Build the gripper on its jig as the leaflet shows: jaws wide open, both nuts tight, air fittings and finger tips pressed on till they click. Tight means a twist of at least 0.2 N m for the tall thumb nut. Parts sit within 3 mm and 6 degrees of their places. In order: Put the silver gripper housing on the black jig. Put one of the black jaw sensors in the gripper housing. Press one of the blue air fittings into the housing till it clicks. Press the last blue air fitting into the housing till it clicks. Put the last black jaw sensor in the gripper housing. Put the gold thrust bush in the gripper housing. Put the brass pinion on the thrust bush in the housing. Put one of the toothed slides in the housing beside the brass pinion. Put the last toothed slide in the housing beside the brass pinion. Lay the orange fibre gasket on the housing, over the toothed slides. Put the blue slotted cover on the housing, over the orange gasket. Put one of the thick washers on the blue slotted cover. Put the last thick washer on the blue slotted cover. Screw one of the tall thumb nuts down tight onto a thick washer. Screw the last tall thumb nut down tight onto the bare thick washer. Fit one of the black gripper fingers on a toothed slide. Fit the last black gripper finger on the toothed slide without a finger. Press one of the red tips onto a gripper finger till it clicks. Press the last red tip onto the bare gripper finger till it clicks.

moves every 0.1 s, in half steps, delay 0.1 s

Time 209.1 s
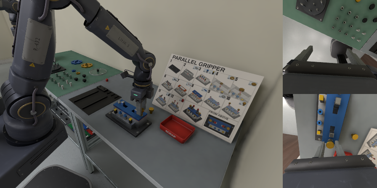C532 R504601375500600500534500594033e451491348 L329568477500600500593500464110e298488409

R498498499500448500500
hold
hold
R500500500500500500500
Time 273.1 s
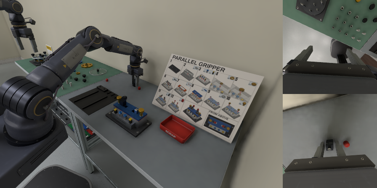C532 R494620472500600500567500426030e445535417 L329568477500600500593500464110e298488408

hold
hold
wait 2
R499456496500494500500
R500414490500486500500
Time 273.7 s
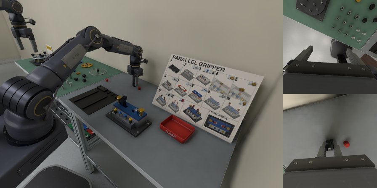C532 R494620472500600500567500426021e445535417 L329568478500600500593500464110e298488408

R500394467502468500500
R501410436500452500500e485418456
R504432408500444500500
R506452389498440500500
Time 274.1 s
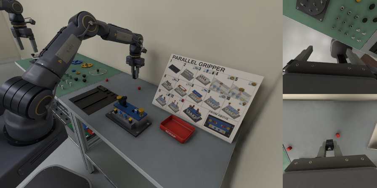C532 R495600463500600501584500447021e443521410 L329568477500600500593500464110e298488408

R506474381498440500500
R505488379498442500500
R505496377500442500500
R505500377500440498500
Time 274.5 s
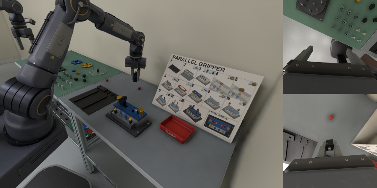C532 R496595439500600500599500487021e443504394 L329568477500600500593500464110e298488408

R505502377498442499500
R506504375498442500500e510466421
R505504379498442500500
R507504377500440500500
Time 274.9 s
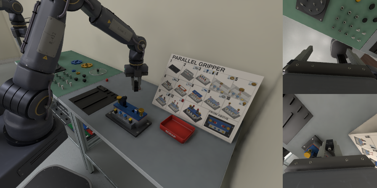C532 R497596413500600500596500529021e445494376 L329568477500600500593500464110e298488409

R505502377500442500500
R505502379500442500500
R504502398498450499500
R503502419498460499500
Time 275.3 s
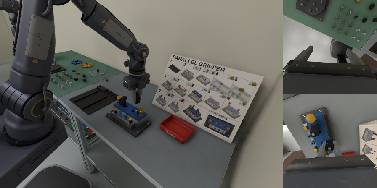C532 R499597388500600500575500566021e447489357 L329568477500600500593500464110e298488409

R501500452500478500500
R500498482500492500500
hold
hold
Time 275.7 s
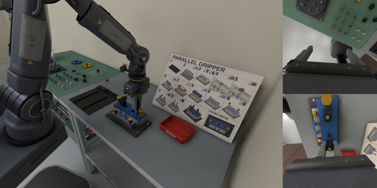C532 R499598380501600500565500576021e446488351 L329568477500600500593500464110e298488409

hold
R500502498
R500506500500500500500
R498510500
R498508500
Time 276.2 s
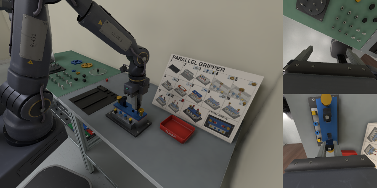C532 R499598380501600500565500576021e446489351 L329568477500600500593500464110e298488409

R498508499
R500508498
R500510498
R500510498
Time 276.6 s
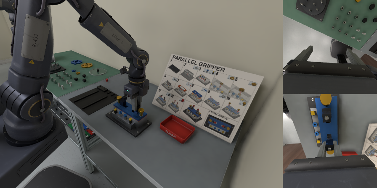C532 R499600380501600500565500576021e447489353 L329568477500600500593500464110e298488409

R498508499
R498508499
R498508499
R500508498
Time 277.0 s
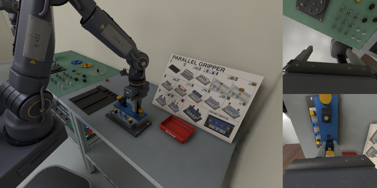C532 R499603380501600500565500576021e448490354 L329568477500600500593500464110e298488409

R500504498
hold
hold
R500502498500500500510
R500502498500500500507
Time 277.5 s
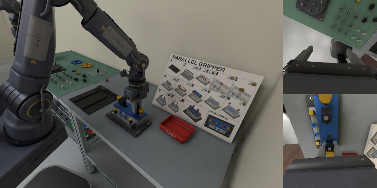C532 R499604380501600500565500576021e449490355 L329568477500600500593500464110e298488409

hold
hold
R497474497
R497428497
